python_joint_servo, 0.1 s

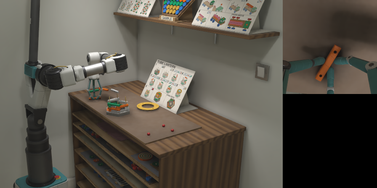R joints 108 22 -99 102 -82 84 17, 465 33 22, 0 0 -100, -47 -88 0, 17, tips 0 -18 200, 14 8 200, -9 7 200. Torso joints 246. Base. Camera -819 -2055 863, 60 73 -32, 77 -63 0
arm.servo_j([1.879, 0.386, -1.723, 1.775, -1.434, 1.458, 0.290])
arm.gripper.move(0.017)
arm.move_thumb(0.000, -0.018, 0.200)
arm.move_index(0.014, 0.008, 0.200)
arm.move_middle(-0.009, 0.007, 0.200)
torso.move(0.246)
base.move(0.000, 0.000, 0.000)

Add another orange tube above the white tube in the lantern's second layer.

arm.servo_j([1.915, 0.400, -1.691, 1.777, -1.393, 1.497, 0.254])
arm.gripper.move(0.001)
arm.move_thumb(0.000, -0.012, 0.198)
arm.move_index(0.008, 0.005, 0.198)
arm.move_middle(-0.004, 0.002, 0.198)
